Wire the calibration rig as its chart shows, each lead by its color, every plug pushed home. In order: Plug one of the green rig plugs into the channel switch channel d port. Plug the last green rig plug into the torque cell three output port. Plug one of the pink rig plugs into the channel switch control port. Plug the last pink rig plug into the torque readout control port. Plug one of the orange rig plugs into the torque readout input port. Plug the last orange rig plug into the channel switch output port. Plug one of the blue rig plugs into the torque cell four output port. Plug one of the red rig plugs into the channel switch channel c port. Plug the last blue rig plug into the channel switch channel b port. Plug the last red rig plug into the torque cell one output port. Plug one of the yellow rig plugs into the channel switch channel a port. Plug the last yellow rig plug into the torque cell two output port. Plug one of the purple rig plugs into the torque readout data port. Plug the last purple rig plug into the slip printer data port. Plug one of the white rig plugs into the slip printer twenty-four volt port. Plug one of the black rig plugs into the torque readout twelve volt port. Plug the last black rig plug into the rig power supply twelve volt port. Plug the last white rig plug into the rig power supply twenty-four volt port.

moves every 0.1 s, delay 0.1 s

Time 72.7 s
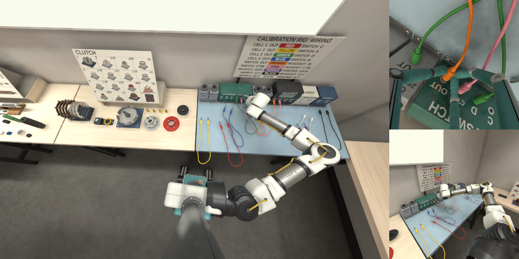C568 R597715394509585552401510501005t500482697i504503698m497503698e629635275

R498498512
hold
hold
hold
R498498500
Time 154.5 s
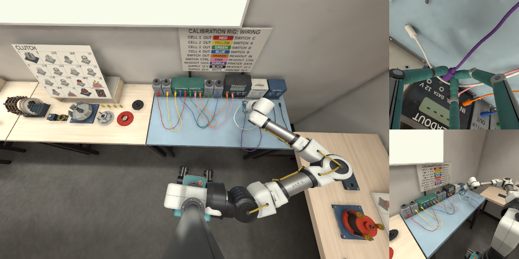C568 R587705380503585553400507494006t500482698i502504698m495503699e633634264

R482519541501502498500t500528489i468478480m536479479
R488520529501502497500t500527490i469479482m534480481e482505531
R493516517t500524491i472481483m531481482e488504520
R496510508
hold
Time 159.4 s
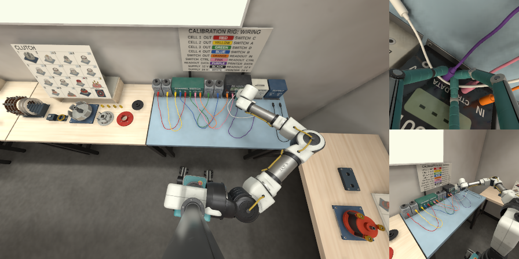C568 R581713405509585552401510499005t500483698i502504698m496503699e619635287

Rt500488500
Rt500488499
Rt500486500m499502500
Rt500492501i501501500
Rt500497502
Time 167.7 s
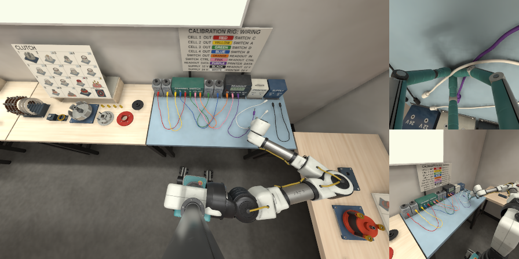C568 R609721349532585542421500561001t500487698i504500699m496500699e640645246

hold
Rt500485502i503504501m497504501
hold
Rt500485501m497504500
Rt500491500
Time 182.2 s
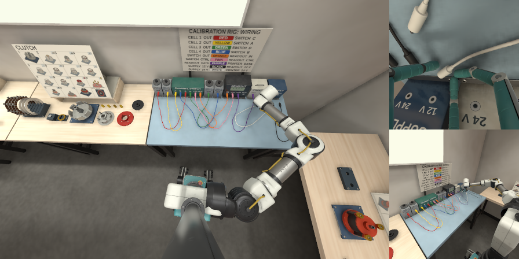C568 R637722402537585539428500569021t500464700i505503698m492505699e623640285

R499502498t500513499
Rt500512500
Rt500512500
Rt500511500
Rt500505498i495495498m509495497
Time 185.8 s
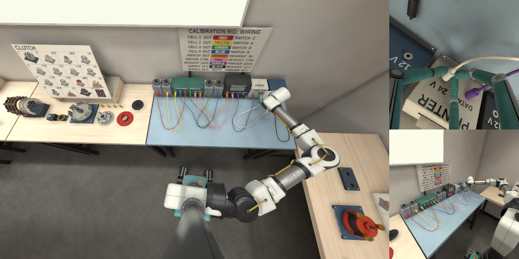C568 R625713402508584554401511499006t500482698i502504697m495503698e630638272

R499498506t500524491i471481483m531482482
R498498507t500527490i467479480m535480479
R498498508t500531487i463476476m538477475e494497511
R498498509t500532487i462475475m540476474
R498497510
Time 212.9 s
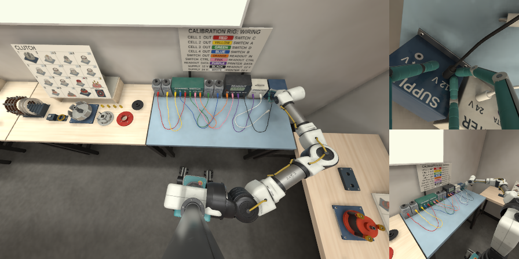C568 R644712404507583555401511497023t500464698i507504699m492504699e629638273

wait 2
R498493496
R497488493500501500500
R495481490500508501500
R492478486500516502500
R489478481501522503500e505491489
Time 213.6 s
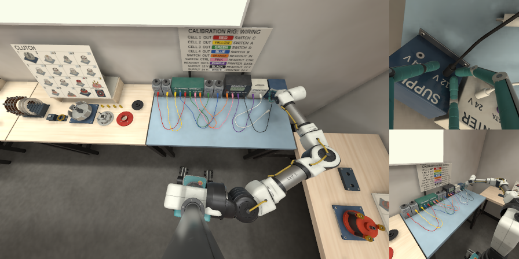C568 R644710403508583555401511498022t500465699i507504699m492504699e630637271

R486480476501525503500e506492486
R485485472501526503500e506495486
R484491470501526503500e505496487
R484497471501526503500
R485500470501526503500
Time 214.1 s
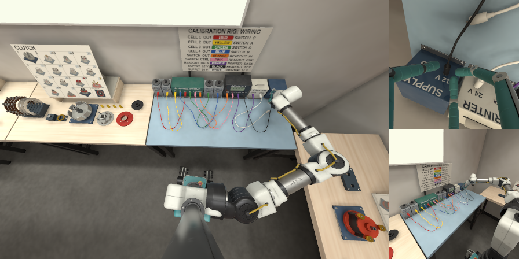C568 R640703394522583551405507530022t500465699i507504699m492504699e632634265

R485505470501526503500
R485508471500526503500
R486510474500526503500
R488510477500526503500
R490511483501526503500
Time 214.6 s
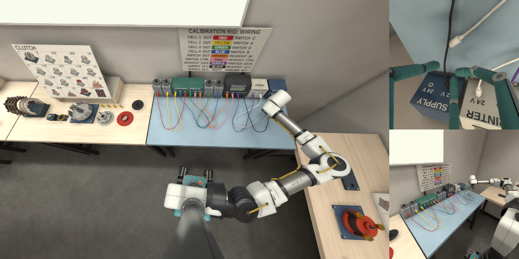C568 R636706382535584541421502562022t500465699i507504699m492504699e633635263

R493510489501525502500
R495506494500518501500
R497502497
R498499498500504500500
hold
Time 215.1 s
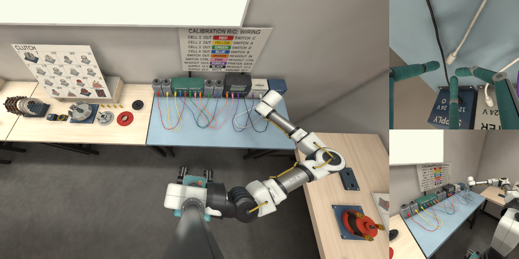C568 R634710377544585530443500582022t500465699i507504699m492504699e631635268

hold
hold
R495507498e499500503
R491515497
R490522497
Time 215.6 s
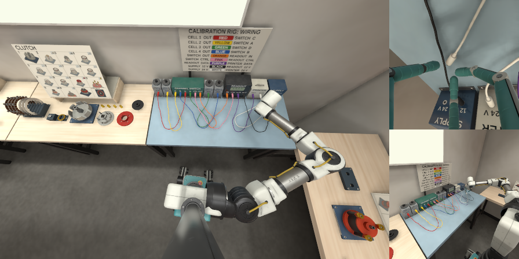C568 R634711377544585530444500583022t500465699i507504699m492504699e631635268

R492524497
R497522499
R501518501
R506512504
R508508505
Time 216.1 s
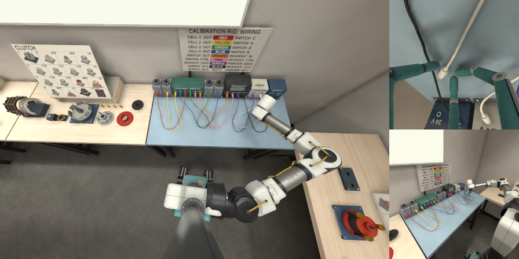C568 R632719377544585530444500583022t500465699i507504699m492504699e631638270

R510504506
R509502505
R507502503i501500501
R504503501i502501502
Ri504501503
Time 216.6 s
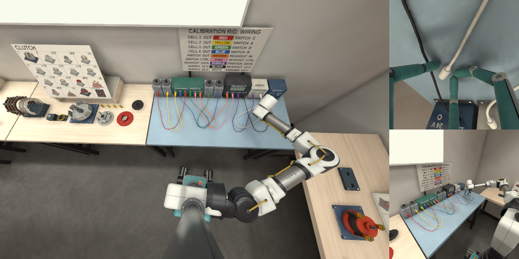C568 R636721379544585530444500583021t500465699i505504698m492504699e630639271

Ri507502503
R500502499i511504504
Ri514505504
Ri517506505
Ri519507505
R499503499t500505500i503501500
Rt500510500
Rt500511500i502501501
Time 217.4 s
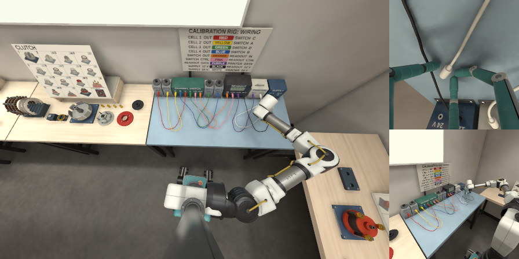C568 R637721379544585530444500583020t500466699i506504699m492504699e631639271

R499502499t500511500
R499502499500500501500t500511500
Rt500511500
Rt500505498i496496498m508496497
Rt500517493i479486489m524486488
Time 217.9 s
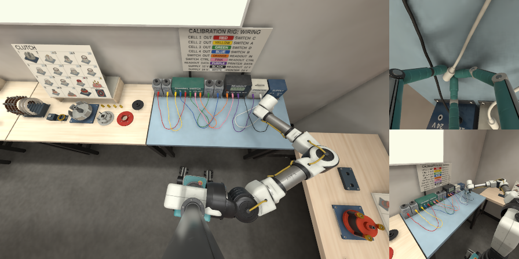C568 R637722379544585530444500583011t500480700i505505698m492505699e631639272

Rt500530487i464477478m538477477
Rt500534485i461476474m539477474
R497500498t500533486m541476473
R495497497
R491495494
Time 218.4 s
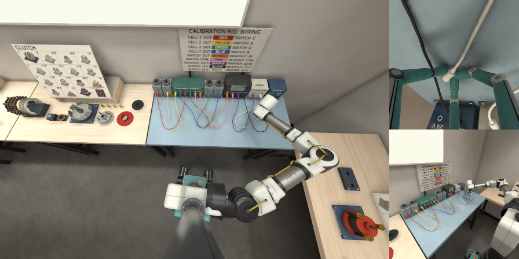C568 R637722379544585530444500583006t500483697i502504697m495503698e631639271

R486494491
R483493489t500525491i470480482m533480481
R483492489t500521493i474482485m529483484
R487489491e501493496
R492483494e500491498
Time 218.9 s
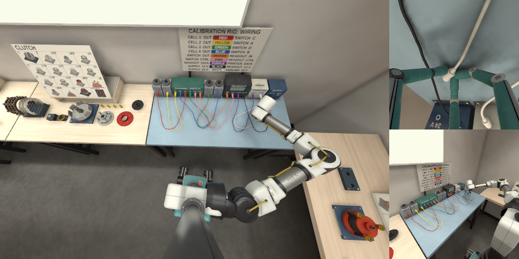C568 R632721376543585530444499583006t500482697i502504697m495503698e631639269

R499475498499496499500e502492493
R504468501499488499500e505492488
R512465506499481498500
R521466512499477498500
R530472517499475497500
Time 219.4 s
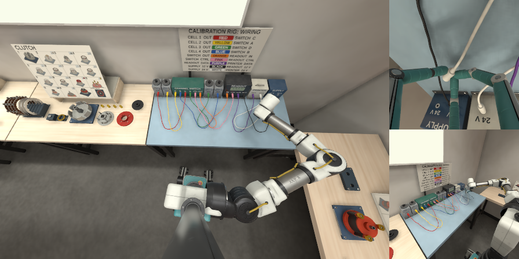C568 R632712376541585534436501577006t500482698i502504697m495503698e632635265

R536480522499474497500
R539488525499474497500
R541494526499474497500
R540500527499474497500
R540504527500474497500
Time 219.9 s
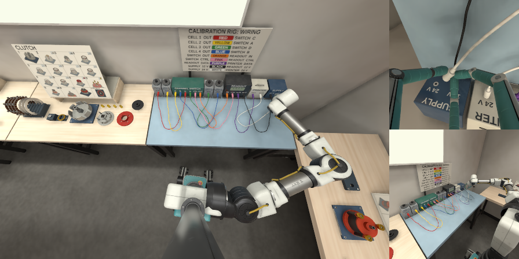C568 R645705385530585544414504550006t500482698i502504697m495503698e634635262

R536508526500474497500t500524491i471481483m531482482
R532514524500475497500t500527490i467479480m535479479e491506522
R524516520500474497500t500531487i464477476m539477475e490506523
R516517514499474497500t500524491i472481483m531482482
R508513508500478497500t500525491i470480482m533480481
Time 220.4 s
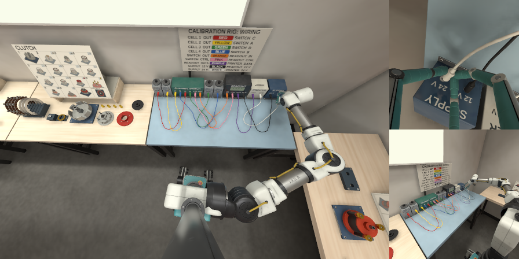C568 R658709397515585551402508517006t500482697i502504697m495503698e631637268

Rt500521493i474482485m529483484
hold
hold
hold
hold
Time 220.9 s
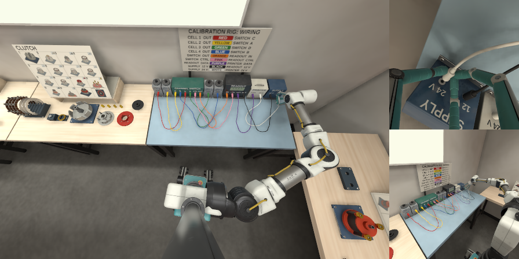C568 R660713400507584553401510498006t500482698i502504697m495503698e630639271

hold
hold
hold
R498498498
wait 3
R498499500500502500500
R497499503501505500500
R496499505501506500500
R497498506
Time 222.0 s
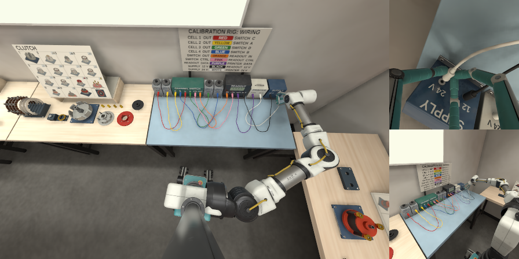C568 R660714400508584553400510500006t500482698i502504697m495503698e630639272

R498498505
R499497505
R498497505
R498497505t500523492i472481484m530482483
R497498506t500527490i468479480m534480479
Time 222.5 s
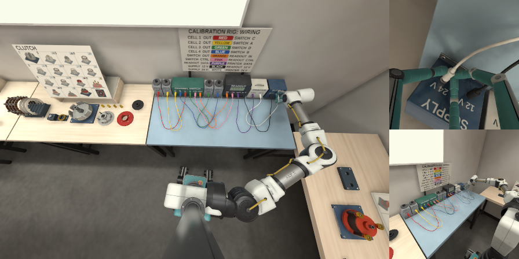C568 R659714402510584553401510504006t500482698i502504697m495503698e629639274

R497498507t500530488i464477477m538477476
R497497508t500532487i461475474m540476474
R498497509
R497497510
R497497511501499499500
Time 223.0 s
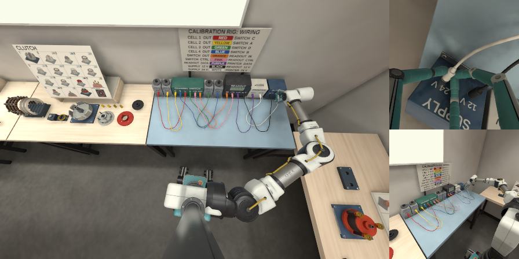C568 R660714404510584553401510504005t500482697i503504698m497503698e627640277

R496497511
hold
Rt500532486
hold
hold
Rt500532487
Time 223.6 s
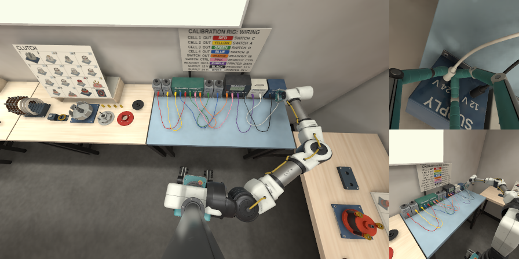C568 R660714406511584553401510504005t500482697i504503698m497503697e626640279

R496497505
R496497499
R496497494
hold
R496497495
Ri461476474
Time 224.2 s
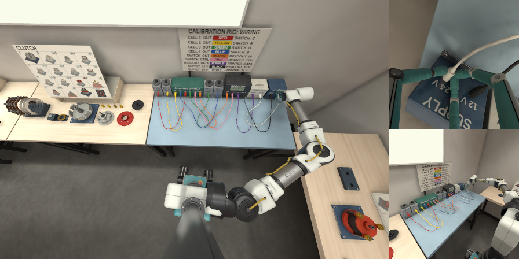C568 R659713404511584553401510504005t500482697i503503698m496503698e627640276

R496497497
hold
hold
R497497501
R498497505
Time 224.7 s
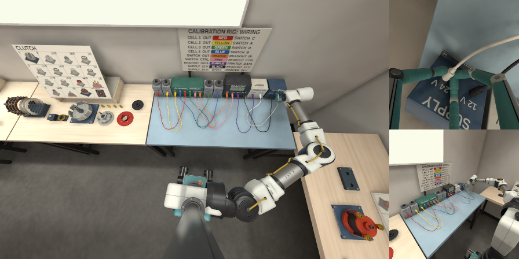C568 R659713404511584554401510503005t500482697i502503697m496503698e628640275

R498497507
hold
R497498503
R497498500
R497498499
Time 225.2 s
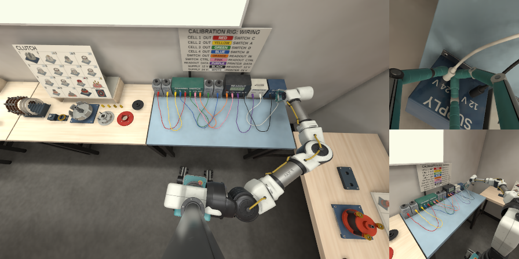C568 R660713405511584553401510504005t500482697i503504698m496503698e627640278

hold
hold
hold
Rt500490500i505501502m496501502
Rt500487500
R497498500t500487500
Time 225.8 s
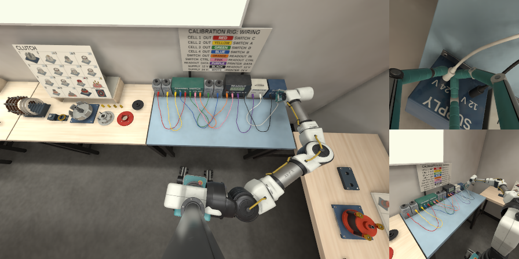C568 R659713405511584553401510504006t500481697i503503698m496503698e627640277

Rt500486500
R498498498t500495500m496502500
Rt500501501m495503500
Rt500505501m494504501
hold
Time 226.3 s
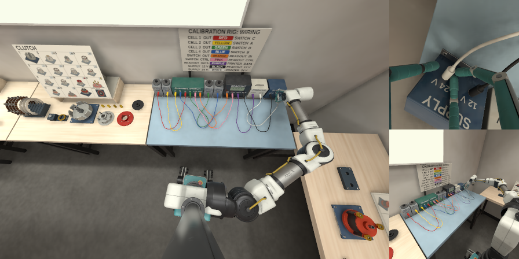C568 R659713405511584554401510503021t500465697i507504700m493504699e628640276

Rm494503502
Rm495501502
Rm495500503
Rm496498502
Rm498497501
Rm499496500
R498494496500500501500t500505502i516509500m483510498
R498485489500499501500t500499502i521512500m474516497e504495493
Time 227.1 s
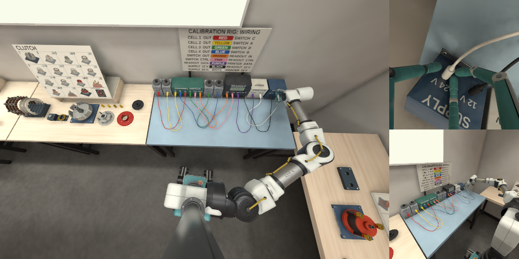C568 R659713405510584554401510503020t500469698i508505700m492503701e628640276

R495475479500498502500t500492501i522513500m466521497e510491481
R492467468500498502500t500486500i517510500m462520498e515488469
R490464457499498503500t500486500i513508500m466516497
R489463447499498503500m477511498
R489464440499498503500i504502500m501499502
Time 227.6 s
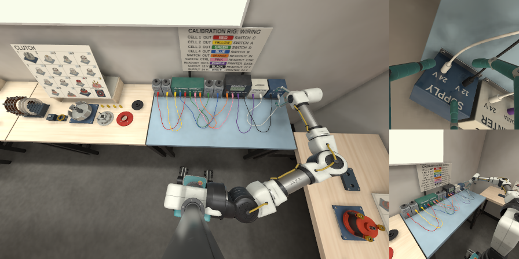C568 R657703394507584554400508501088t500455700i538522700m446531696e632636265

R489467438499497503500m514492504
R488468437499497503500m516491504
R488469436499497503500m510495502
R488470438499497503500
R488473441499497503500
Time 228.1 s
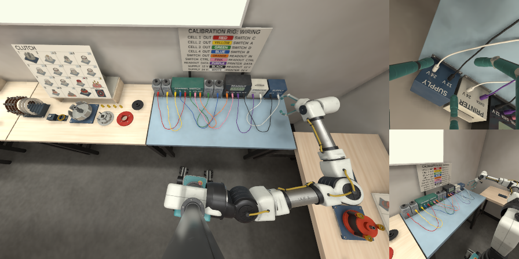C568 R653690370502584554400504498081t500453700i540523700m459524700e639639241

R490478448499497503500
R491482458499497503500
R494487470
R496492483499498502500
hold
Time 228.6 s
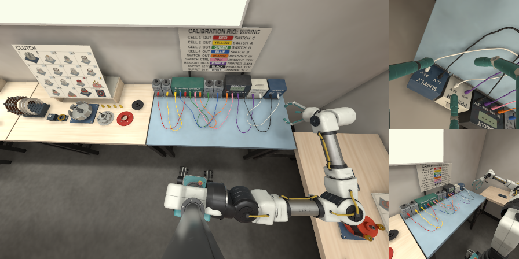C568 R650683352498585553400501494081t500453700i540523700m459524700e641645225

R498498497
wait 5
R499498500
hold
hold
hold
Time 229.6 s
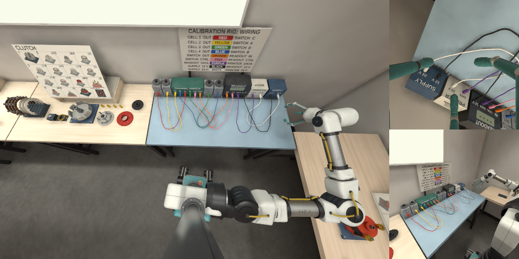C568 R649682351496585553400500494081t500453700i540523700m459524700e641645225

hold
hold
hold
hold
hold
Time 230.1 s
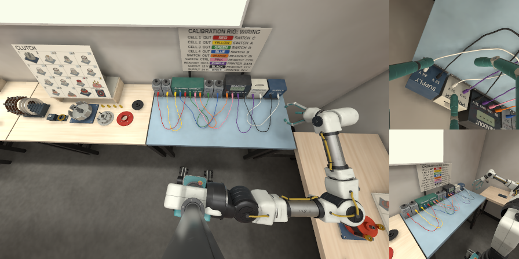C568 R649682352496585553400500494081t500453700i540523700m459524700e641645225

hold
hold
hold
hold
hold
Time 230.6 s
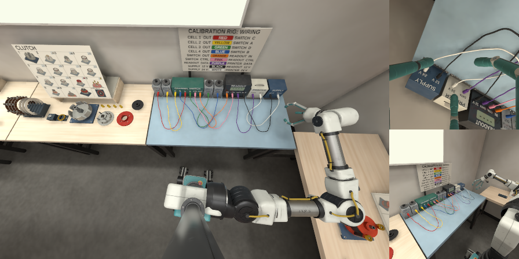C568 R649682352496585553400500494081t500453700i540523700m459524700e641645225

done
